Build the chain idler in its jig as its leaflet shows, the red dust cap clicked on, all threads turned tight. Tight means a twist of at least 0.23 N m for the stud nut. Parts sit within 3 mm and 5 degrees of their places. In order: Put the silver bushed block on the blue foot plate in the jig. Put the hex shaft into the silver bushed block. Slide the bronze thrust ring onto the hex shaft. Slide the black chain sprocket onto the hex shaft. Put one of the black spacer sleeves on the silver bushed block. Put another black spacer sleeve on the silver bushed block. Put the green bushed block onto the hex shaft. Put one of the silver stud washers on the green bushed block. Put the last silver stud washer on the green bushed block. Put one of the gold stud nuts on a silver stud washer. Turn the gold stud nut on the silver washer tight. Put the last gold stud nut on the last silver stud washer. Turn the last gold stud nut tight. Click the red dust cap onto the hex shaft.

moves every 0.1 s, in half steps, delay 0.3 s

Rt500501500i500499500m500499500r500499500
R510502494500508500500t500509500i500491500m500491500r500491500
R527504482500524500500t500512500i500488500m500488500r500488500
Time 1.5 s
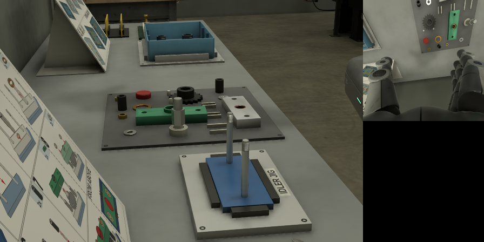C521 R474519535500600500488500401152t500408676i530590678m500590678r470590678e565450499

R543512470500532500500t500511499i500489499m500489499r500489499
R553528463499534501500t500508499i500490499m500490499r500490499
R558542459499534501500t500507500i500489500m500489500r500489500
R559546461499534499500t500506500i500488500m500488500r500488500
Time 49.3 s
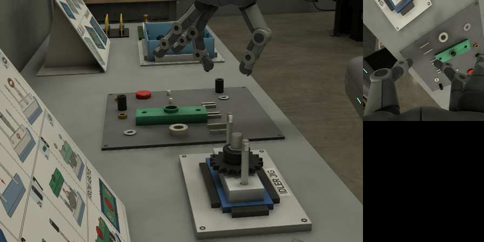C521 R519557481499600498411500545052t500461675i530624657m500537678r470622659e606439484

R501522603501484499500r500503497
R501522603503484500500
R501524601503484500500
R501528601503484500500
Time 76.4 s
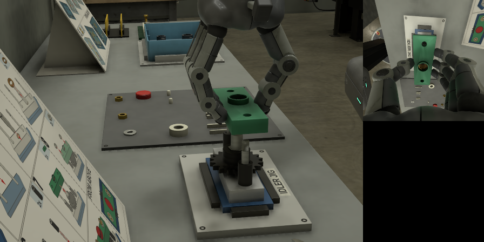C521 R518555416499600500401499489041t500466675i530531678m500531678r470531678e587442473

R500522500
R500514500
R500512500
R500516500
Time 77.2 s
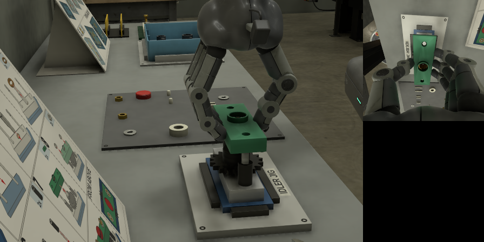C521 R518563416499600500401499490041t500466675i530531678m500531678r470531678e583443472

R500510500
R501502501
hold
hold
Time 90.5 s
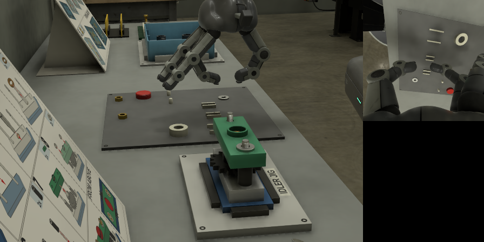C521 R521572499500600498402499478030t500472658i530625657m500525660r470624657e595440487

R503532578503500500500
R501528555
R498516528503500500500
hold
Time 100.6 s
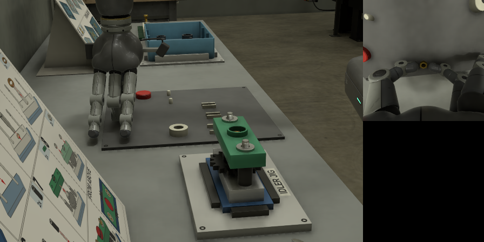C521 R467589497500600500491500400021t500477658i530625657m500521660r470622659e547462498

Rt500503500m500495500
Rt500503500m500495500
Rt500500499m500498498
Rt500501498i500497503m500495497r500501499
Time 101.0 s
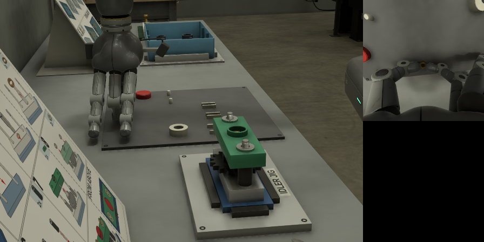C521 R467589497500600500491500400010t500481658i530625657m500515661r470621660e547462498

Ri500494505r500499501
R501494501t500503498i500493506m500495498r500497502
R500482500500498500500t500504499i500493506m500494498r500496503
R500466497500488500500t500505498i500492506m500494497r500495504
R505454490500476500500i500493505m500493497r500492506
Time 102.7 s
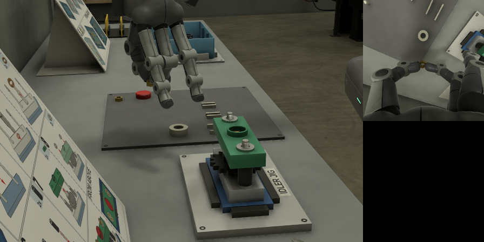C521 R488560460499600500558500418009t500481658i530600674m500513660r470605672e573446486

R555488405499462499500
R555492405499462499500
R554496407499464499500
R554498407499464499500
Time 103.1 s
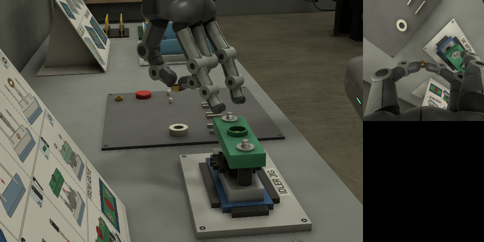C521 R500557439499600501578501438009t500481658i530596676m500514660r470605672e578444481

R552500408499464499500
R550504412497464500500
R541510429499464501500
R528514451500466500500
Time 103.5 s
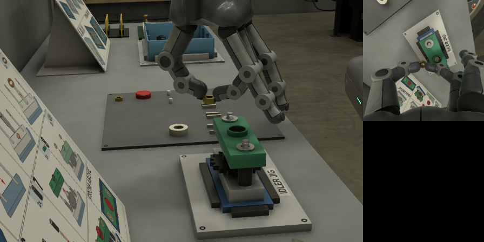C521 R512556418500600501593500463009t500481658i530595676m500514660r470605672e577444477

R513510475499480499500
hold
hold
hold
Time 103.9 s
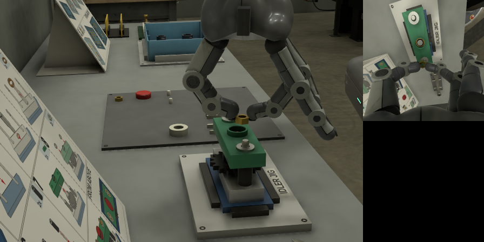C521 R520558404500600501599500487009t500481658i530595676m500514660r470605672e574446474

R501514499
R500528497
R499526499
R500518500
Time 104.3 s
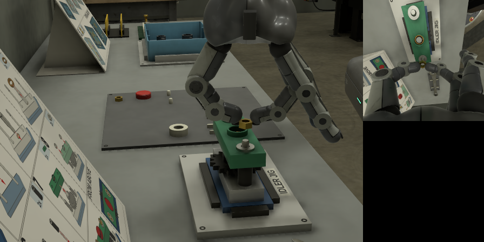C521 R520559404500600500599500488009t500481658i530595676m500514660r470605672e573446474

R501508501499502501500
R501504501500508500500
R501504501500526500500
R500504500500546500500
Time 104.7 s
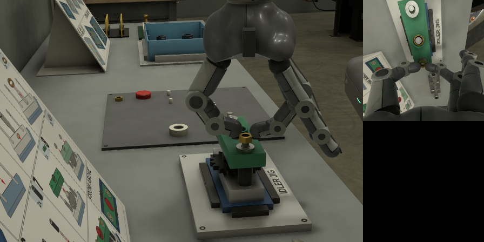C521 R520563404500600500599500488009t500481658i530595676m500514660r470605672e571447474

R500504500500570500500
R500504500500592497500
R500504500499600499500
R500504500500600500500
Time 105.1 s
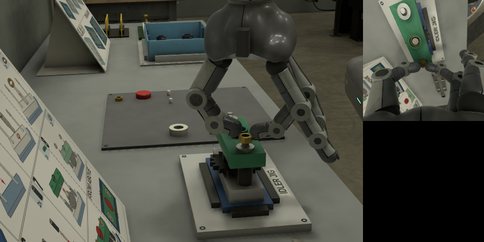C521 R520564403500600500593500463009t500481658i530595676m500514660r470605672e572446472

R499504501501600499500
R499504501501600499500
R500504503500602500500
R500504503500602500500
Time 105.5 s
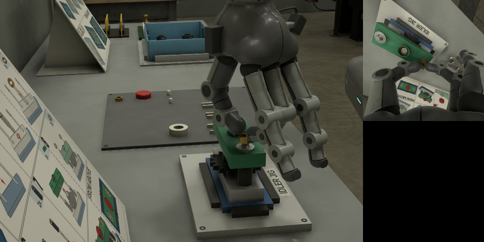C521 R520564403500600500543500410009t500481658i530595676m500514660r470605672e574446470

R500504503500600500500
R500504503500600500500
R500504503500600500500
R501504504500600500500
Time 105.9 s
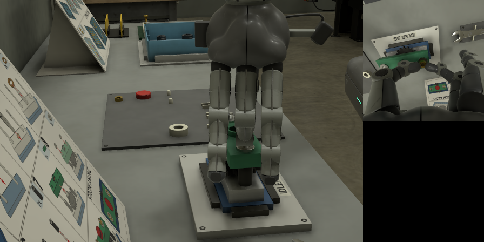C521 R519564403500600500468500405009t500481658i530595676m500514660r470605672e576446468

R503504503500600500500
R503504503499600499500
R503504503499600499500
R503504503500600500500
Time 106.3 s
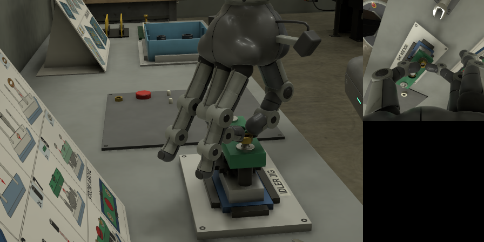C521 R519564404500600500411500454009t500481658i530595676m500514660r470605672e578446466

R503504503500600500500
R503504503501600499500
R503504503501592499500
R504504502500554500500
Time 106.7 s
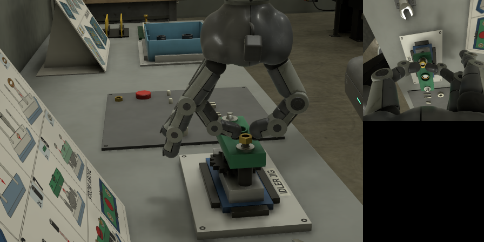C521 R519564404500600499404500527009t500481658i530595676m500514660r470605672e580445465

R501504501500518500500
hold
hold
R501502501500496500500t500504498m500494497r500502499
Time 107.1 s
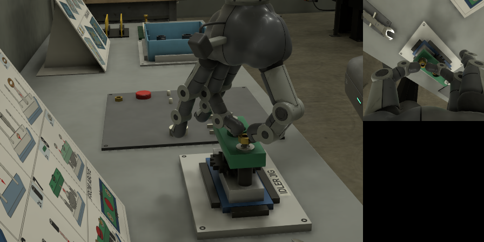C521 R519564404500600500431500572009t500481658i530595676m500514660r470605672e580445464

R501502501500492500500t500501499m500498499r500501500
R500502500500482500500t500499500m500501500
R500502500500466500500t500497500m500503500
R501500499500436500500t500497500
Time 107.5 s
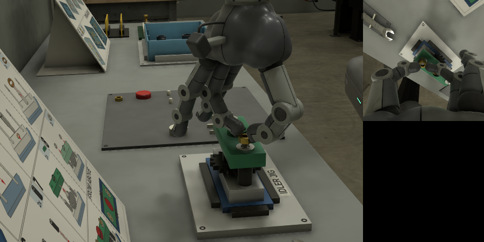C521 R519564404500600500430500571009t500481658i530595676m500514660r470606672e580445464

R500500500500412500500
R500500500500400500500t500499500i500502499m500502500r500502499
R499500499500398500500m500502500
R500500497500400500500t500501500i500511494r500507495
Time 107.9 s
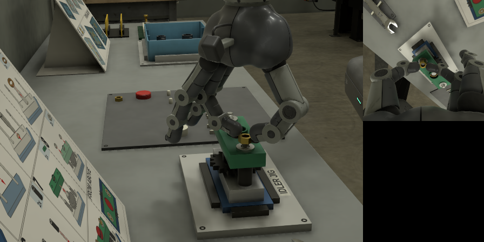C521 R519564404500600500409500540014t500479658i530595676m500516660r470605672e579445465

R501500499500400500500i500517491r500509493
R500498500500400500500i500516490r500513490
R500500500500400500500i500516489r500512491
R501500499500400500500i500512491r500510492
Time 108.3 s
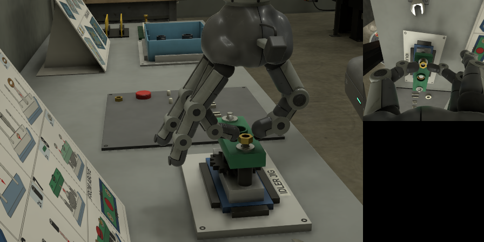C521 R519564404500600500406500465016t500478658i530601673m500518660r470609670e578446467

R503500500500400500500i500509492
R501500501500400500500i500504496r500503497
R501500501500400500500i500503497
R500500500500400500500
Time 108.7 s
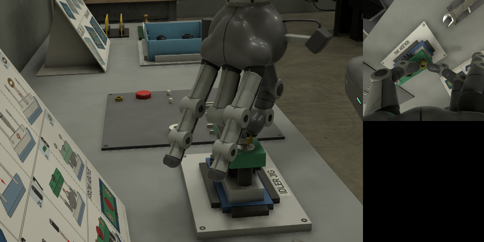C521 R519564403500600500458500409016t500479658i530622660m500519660r470622659e576446468

R500500500500402500500
R501500501500402500500
R501500501501400501500i500505496
R501500501501400501500
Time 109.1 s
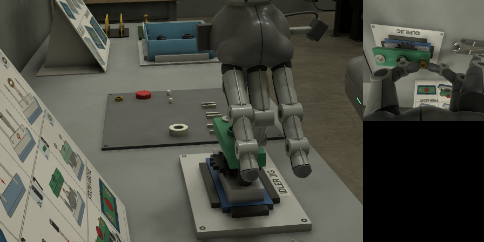C521 R520564403500600499534499406016t500479658i530621660m500519660r470624657e574446471

R501500501500400500500i500503497
R501500501500400500500
R500500503500400500500
R501500501500408500500
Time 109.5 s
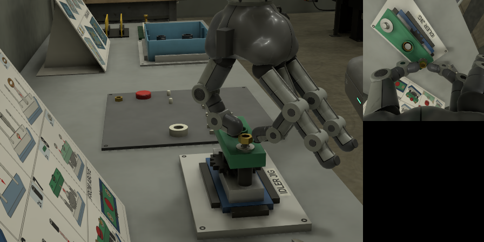C521 R520564404500600500590500456016t500479658i530625657m500519660r470624657e572447473

R500500500500444500500
R500500500500482500500
R500500500500498500500
hold
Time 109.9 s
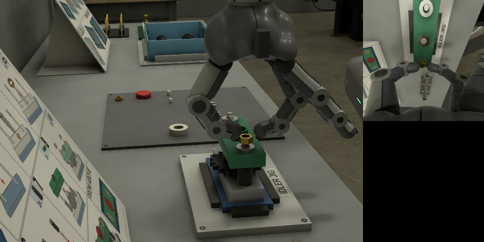C521 R520564404500600500597500525016t500479658i530625657m500519660r470624657e570447475

Rt500504500m500496500
R500500500500504500500t500505500m500495500
R500500500500508500500t500500501m500495500
R501500501500518500500t500499500m500495500
R501500501500536500500t500500499m500499500
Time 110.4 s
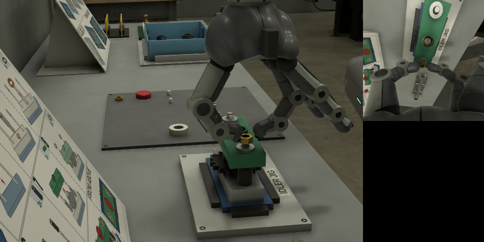C521 R520564404500600500596500528013t500480658i530625657m500517660r470624657e570447475

R500500500500564500500t500503498i500498502m500497498r500499501
R500502497500588500500t500505497i500493506m500496497r500494505
R500500497500598500500t500506498i500493506m500494497r500493506
R499500499500600500500t500506498i500492506m500493497r500492506
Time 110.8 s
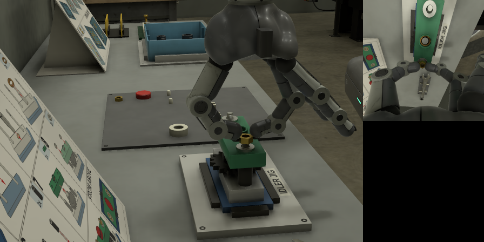C521 R520564404500600500600500506010t500480658i530625657m500514660r470624657e571447474

R499500499500600500500t500506497i500492506m500492496r500492506
R500500500500600500500t500506497i500492506m500491495r500492506
R500502500500600500500i500492505m500490495r500492505
R500502500500600500500i500492505r500492505
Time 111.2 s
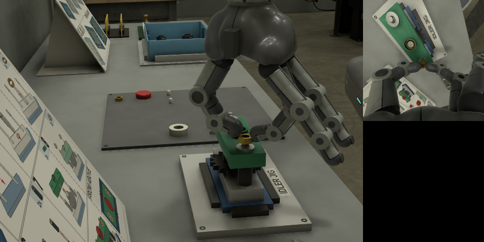C521 R520564404500600500577500436010t500481658i530617664m500514660r470617663e573446471

R499500501499600499500i500492505r500492505
R499500501499600499500i500492505r500492505
R499502501500600500500i500492504m500489494r500492505
R499502501501600501500
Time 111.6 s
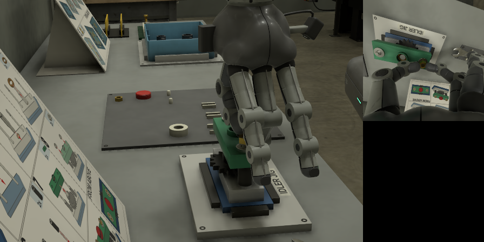C521 R520564403500600500511500401010t500481658i530607670m500514660r470607670e575446469

R500500503500600500500
R500500503500600500500i500496502
R500502503500600500500
R501502501500600500500
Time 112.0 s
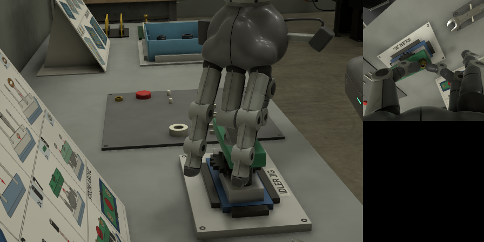C521 R519564403500600500438500421010t500481658i530598675m500514660r470599675e577446467

R501500501500600500500
R501500501500600500500
R503502503500602500500
R503502503500602500500
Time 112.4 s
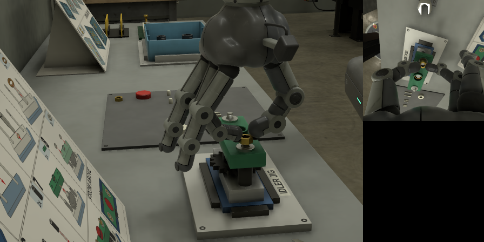C521 R519564404500600500401500487009t500481658i530595677m500514660r470598676e578446466

R503500503500594500500
R501500501501556501500
R501500501501518501500
hold
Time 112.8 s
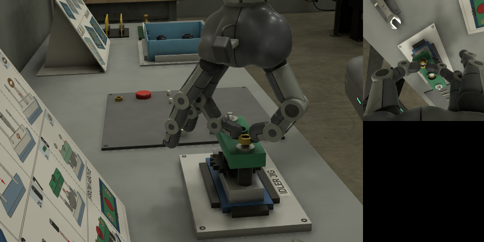C521 R519564404501600500420501560009t500481658i530594677m500514660r470598676e580445464

hold
R501500501500496500500t500504498m500492496
R501500501500492500500t500502499m500497499
R501500501500480500500t500499500m500501500
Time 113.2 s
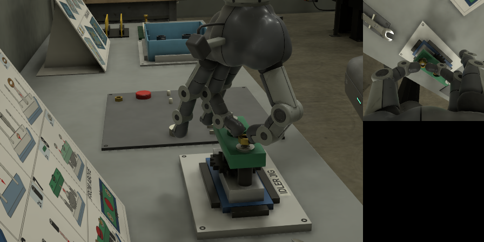C521 R519564404500600500431500573009t500481658i530594677m500514660r470598676e580445464

R500500500500464500500t500497500m500502500
R500502500500436500500t500496500m500503500
R499500499500414500500t500498500m500503500
R499500499500404500500i500502499m500503500r500502499
